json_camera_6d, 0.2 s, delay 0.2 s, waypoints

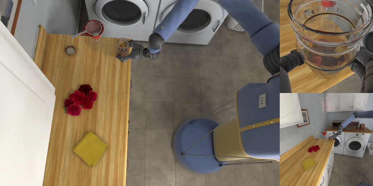R -116 -279 1512, -73 -18 65, 49 -80 34, 76, tips 0 -49 176, 15 47 178, -15 51 178. Camera 1476, 8 -32 -94
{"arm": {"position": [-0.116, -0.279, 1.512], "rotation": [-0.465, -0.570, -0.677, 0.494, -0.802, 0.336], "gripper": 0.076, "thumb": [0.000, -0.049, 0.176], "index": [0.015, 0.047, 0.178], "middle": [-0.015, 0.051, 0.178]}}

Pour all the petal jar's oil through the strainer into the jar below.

{"arm": {"position": [-0.175, -0.275, 1.450], "rotation": [-0.447, -0.649, -0.616, 0.536, -0.745, 0.396], "gripper": 0.061, "thumb": [0.000, -0.027, 0.173], "index": [0.015, 0.028, 0.175], "middle": [-0.015, 0.032, 0.176]}}
